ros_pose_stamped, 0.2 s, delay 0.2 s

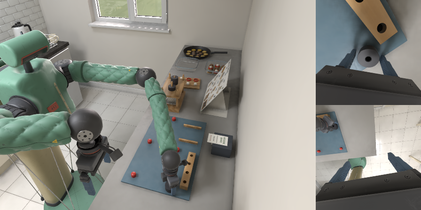R 653 -489 1311, 0 0 -100, 0 -100 0, 110. L 836 -214 885, 0 0 -100, 50 -87 0, 70. Base. Camera 935 -865 1900, -18 78 -60, 98 21 -3
right_pose: {position: {x: 0.6531, y: -0.4891, z: 1.3113}, orientation: {x: -1.000, y: 0.000, z: 0.001, w: 0.001}}
right_gripper: {position: 0.1100}
left_pose: {position: {x: 0.8356, y: -0.2145, z: 0.8853}, orientation: {x: -0.966, y: -0.260, z: 0.001, w: 0.002}}
left_gripper: {position: 0.0699}
base: {forward: 0.0000, left: 0.0000, turn_left: 0.000}

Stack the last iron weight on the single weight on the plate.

right_pose: {position: {x: 0.6528, y: -0.4891, z: 1.3114}, orientation: {x: -1.000, y: 0.000, z: 0.001, w: 0.000}}
left_pose: {position: {x: 0.8360, y: -0.2152, z: 0.8857}, orientation: {x: -0.966, y: -0.260, z: 0.000, w: -0.002}}
left_gripper: {position: 0.0467}
